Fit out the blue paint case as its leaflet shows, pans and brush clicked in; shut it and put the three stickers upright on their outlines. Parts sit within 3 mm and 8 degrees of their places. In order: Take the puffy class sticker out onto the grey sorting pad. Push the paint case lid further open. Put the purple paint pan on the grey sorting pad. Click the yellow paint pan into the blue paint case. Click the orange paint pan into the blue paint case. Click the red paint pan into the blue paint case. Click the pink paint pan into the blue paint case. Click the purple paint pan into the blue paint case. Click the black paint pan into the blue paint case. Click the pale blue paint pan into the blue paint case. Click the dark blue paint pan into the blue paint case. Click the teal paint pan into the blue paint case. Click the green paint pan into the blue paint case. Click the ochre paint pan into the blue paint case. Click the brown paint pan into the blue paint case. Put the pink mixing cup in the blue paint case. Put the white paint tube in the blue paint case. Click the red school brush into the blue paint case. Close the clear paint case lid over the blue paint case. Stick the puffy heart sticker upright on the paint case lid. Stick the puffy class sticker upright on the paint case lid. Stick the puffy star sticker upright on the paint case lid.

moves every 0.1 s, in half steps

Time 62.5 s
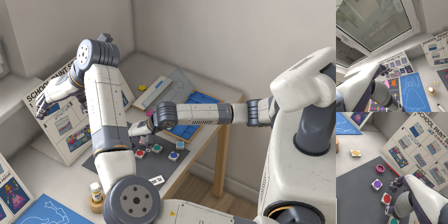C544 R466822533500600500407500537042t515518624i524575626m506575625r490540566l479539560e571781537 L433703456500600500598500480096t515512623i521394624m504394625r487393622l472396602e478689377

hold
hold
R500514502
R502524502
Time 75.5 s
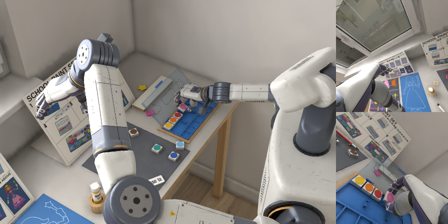C544 R507823590475594525420466549024t515527624i524567625m506567625r490543555l478542551e615765543 L433703456500600500598500480096t515512623i521394624m504394625r487393622l472396602e478689377

hold
R500506498502500498500
R500514498501498496500
R500516498
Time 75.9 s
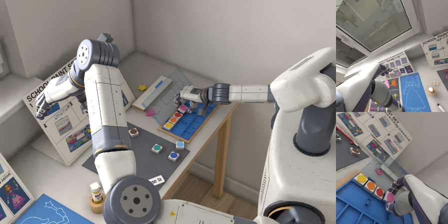C544 R507825590477594526419467548024t515527624i524567625m506567625r490543555l478542551e614765543 L433703456500600500598500480096t515512623i521394624m504394625r487393622l472396602e478689377

R500512500
R502508498
R502504498
R502502498
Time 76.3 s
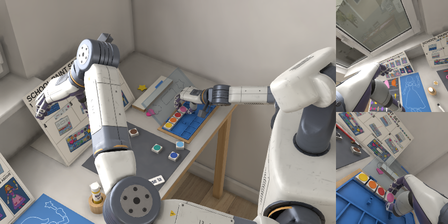C544 R507826589477594526419467548024t515527624i524567625m506567625r490543555l478542551e614766542 L433703456500600500598500480096t515512623i521394624m504394625r487393622l472396602e478689377

R501502496
hold
hold
Rt501514496i498491498m500492497
Rt500505499i499497499m500497499
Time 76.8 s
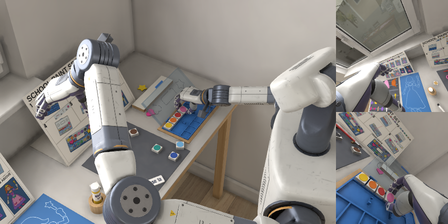C544 R507826589477594526419467548025t515527624i523567625m506567625r490543555l478542551e614767542 L433703456500600500598500480096t515512623i521394624m504394625r487393622l472396602e478689377

Rt500499500i500501500m500501500
Rt500497500i501503500m500503500
Rt500495500i501504500m500504500
Rt500492500i500507500m500507500r500498504l500498504
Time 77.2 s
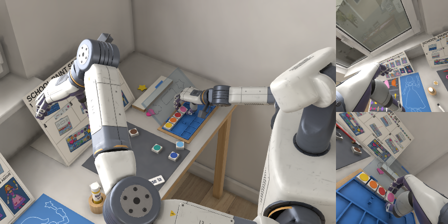C544 R507826589477594526419467548032t514524624i524572626m506572625r490543556l478542551e614767542 L433703456500600500598500480096t515512623i521394624m504394625r487393622l472396602e478689377

Rt501492500l500499503
Rt501492500i499502500m500503500r500498507l501498505
Rt501493501r500500504l500500503
Ri500499500m500499500r500500502l500500503
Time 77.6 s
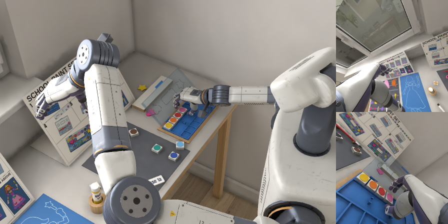C544 R507826589477594526419467548041t515520624i523575626m506576626r490541562l478540556e614766542 L433703456500600500598500480096t515512623i521394624m504394625r487393622l472396602e478689377

R502502500500500498500t501494501r500500502l500500502
R506500499490500492500
R510498498482500483500r500500502
R512494497477500478500t500496500r500500502l500500501
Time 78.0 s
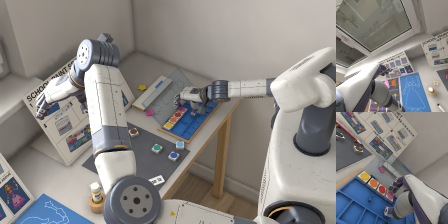C544 R509826588485597517416478550045t516515625i524575626m506575626r490541564l478540558e613760547 L433703456500600500598500480096t515512623i521394624m504394625r487393622l472396602e478689377

R512490497477500478500t500502500
R512490497477500478500t499504500r500499501
R509494496477500480500l501499501
R506504499485500487500
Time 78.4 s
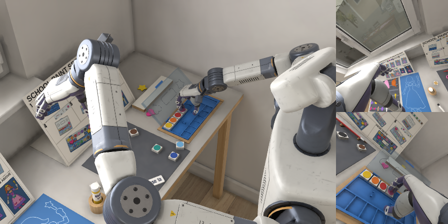C544 R512824587499600501415499552042t515518625i524575626m506575626r490540566l479539559e607742558 L433703456500600500598500480096t515512623i521394624m504394625r487393622l472396602e478689377

R502514500
R500520500
R504526499
R506526499m501502501
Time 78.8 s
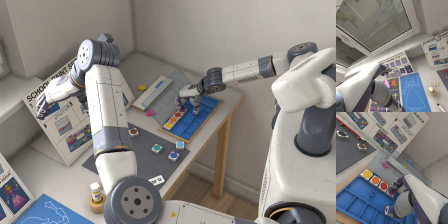C544 R511825587498600501415498552040t515518625i523573625m506573624r490540566l479539560e605741559 L434702455500600500598500480096t515512623i521394624m504394625r487393622l472396602e478689377

R506524499i500503500m501503501
hold
Ri500504501m501505502
R506518499i501505502
R505492497
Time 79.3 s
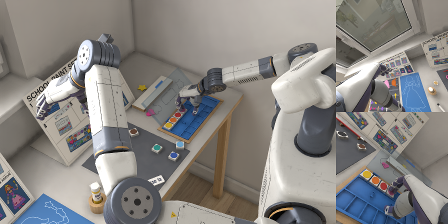C544 R511825587498600501415498552040t515518625i523573625m506573624r490540566l479539560e605742558 L434702455500600500598500480096t515512623i521394624m504394625r487393622l472396602e478689377

R498466490i501505501m501506502
R470456468i500502500m500502501e486472511
R448462440i500499500m500499500e472492510
R439478427500502498500i499498500m499497499e466528501
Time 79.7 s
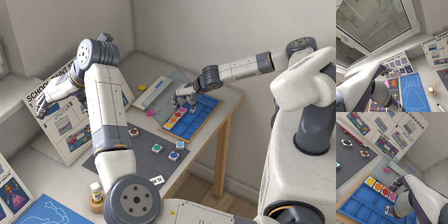C544 R506819580500600500415500552044t515518625i524578626m507578626r490540566l479539560e603738560 L433702456500600500598500480096t515512623i521394624m504394625r487393622l472396602e478689377

R434492424
R432502423
R427502418500500502500
R426498416500502502500
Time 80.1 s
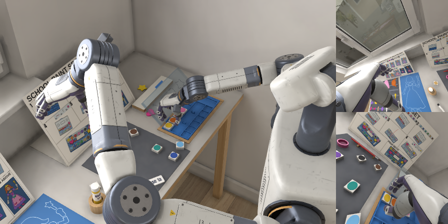C544 R492818564500600500415500553042t515518625i523576626m506576625r490540566l479539560e594754556 L433703456500600500598500480096t515512623i521394624m504394625r487393622l472396602e478688377

R426498414
R424500412
R426500414
R426500416500502500500
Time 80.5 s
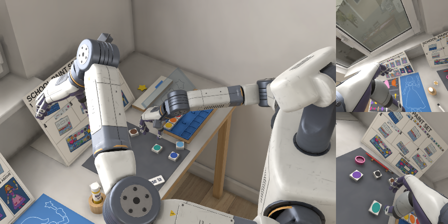C544 R476818545500600500416500554042t515518625i523576626m506576625r490540566l479539560e579770548 L433703456500600500598500480096t515512623i521394624m504394625r487393622l472396602e478688377

R426500416
R429502417
R434504422
R450514439
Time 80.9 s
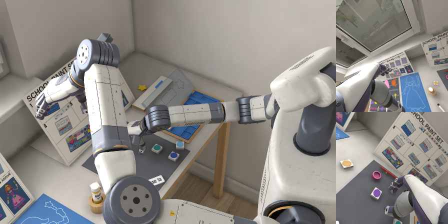C544 R460818527500600500416500555042t515518625i523576626m506576625r490540566l479539560e561779536 L433703456500600500598500480096t515512623i521394624m504394625r487393622l472396602e478688377

R470530466
R486530485
hold
hold
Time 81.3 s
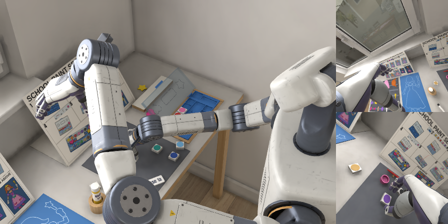C544 R456823523500600500416500555042t515518625i523576626m506576625r490540566l479539560e557782532 L433703456500600500598500480096t515512623i521394624m504394625r487393622l472396602e478688377

hold
R500512500500502500500
R500524502e502502500
R500528502
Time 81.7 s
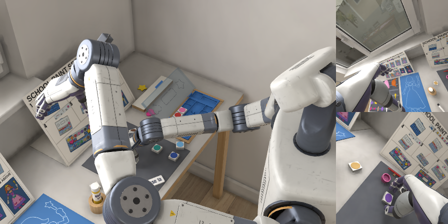C544 R456826523500600500417500556042t515518625i523576626m506576625r490540566l479539560e557782531 L433703456500600500598500480096t515512623i521394624m504394625r487393622l472396602e478689377

R500522502
hold
R500504498
hold
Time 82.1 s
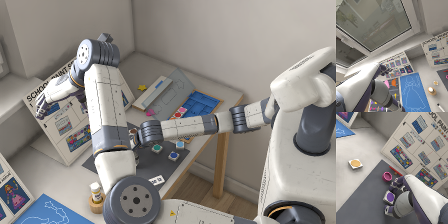C544 R456828523500600500417500556042t515518625i523576626m506576625r490540566l479539560e557783531 L433703456500600500598500480096t515512623i521394624m504394625r487393622l472396602e478689377

hold
Rt500506500i500494500m500495500
hold
Rt500506500i500493500m500495500
Rt500505500i500493500m500495500
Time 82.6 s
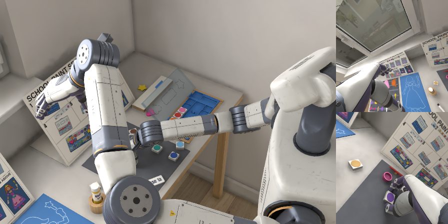C544 R456828523500600500417500556031t515524625i523570626m506571625r490540566l479539560e557783531 L433703456500600500598500480096t515512623i521394624m504394625r487393622l472396602e478689377

Rt500505500i500493500m500495500
Rt500501500i500498500m500495500
Rt501506498i500496498m500498499
Rt501514497i499493498m500496498r500501498l500500498
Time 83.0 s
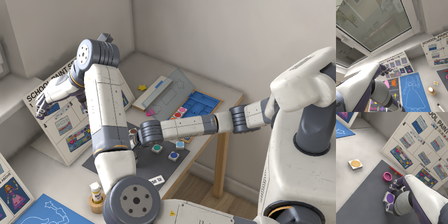C544 R456828523500600500417500556027t515524625i524566626m506567626r490540566l479539560e557783531 L433703456500600500598500480096t515512623i521394624m504394625r487393622l472396602e478689377

Rt502522494i499490497m500493497r500500497
Rt502522494i499489497m500491497r500500497l501500497
R500498502i499487496m500490496r500500497
R503484503r500500497l501501497
